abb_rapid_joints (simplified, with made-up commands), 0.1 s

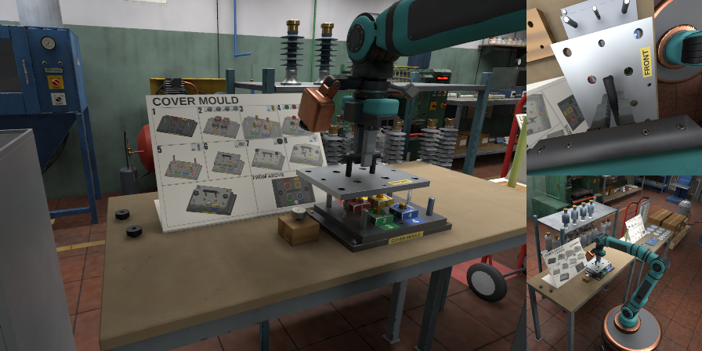R joints 17 -18 115 0 83 -92, 457 -121 152, 0 0 -100, -96 26 0, 14. Base. Camera 81 434 315, 75 -60 -30, -62 -78 1
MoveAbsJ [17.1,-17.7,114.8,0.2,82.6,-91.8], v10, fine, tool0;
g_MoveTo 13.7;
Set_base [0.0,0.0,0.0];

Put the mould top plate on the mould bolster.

MoveAbsJ [23.5,-17.1,115.1,0.2,81.8,-98.7], v300, fine, tool0;
g_MoveTo 0.8;
Set_base [0.0,-0.1,0.0];
